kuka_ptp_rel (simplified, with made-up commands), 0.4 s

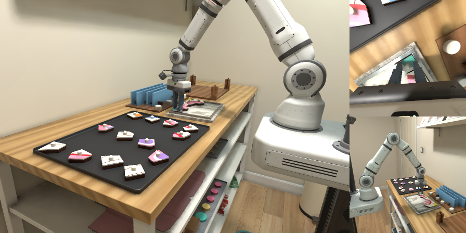R joints 6 31 115 0 34 -73, 536 -51 922, 0 0 -100, 92 -39 0, 26. Torso joints 538. Base. Camera 107 847 1200, 42 -85 -31, -89 -45 4

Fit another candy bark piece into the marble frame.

PTP_REL {A1 -0.74, A2 -2.59, A3 0.03, A4 0.00, A5 2.61, A6 1.48}
